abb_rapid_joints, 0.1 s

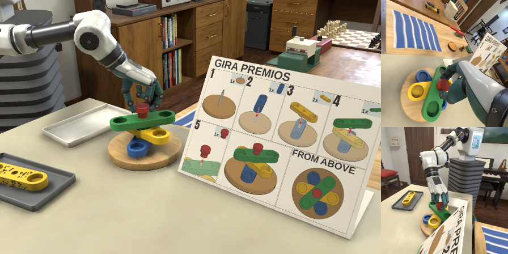R joints 18 52 81 60 -65 -16, 494 -541 133, 0 0 -100, 99 12 0, 29, tips 10 25 124, 24 68 125, 7 70 125, -10 41 57, -21 40 52. Torso joints 378. Base. Camera 531 -1498 544, 8 89 -44, 100 -10 0
MoveAbsJ [18.0,52.0,80.6,59.7,-65.4,-15.9], vmax, fine, tool0;
g_MoveTo 29.1;
Set_thumb [9.7,24.9,123.8];
Set_index [24.2,67.5,124.8];
Set_middle [7.4,70.5,124.6];
Set_ring [-10.0,41.3,57.1];
Set_little [-21.4,40.3,51.8];
Set_torso [377.6];
Set_base [0.0,0.0,0.0];

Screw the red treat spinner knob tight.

MoveAbsJ [14.3,50.8,85.7,46.9,-63.3,4.5], vmax, fine, tool0;
g_MoveTo 14.0;
Set_thumb [19.9,53.9,113.8];
Set_index [21.6,54.8,121.0];
Set_middle [6.2,56.1,119.5];
Set_ring [-10.1,41.4,56.9];
Set_little [-21.1,40.7,51.5];
Set_base [0.0,-0.1,0.0];
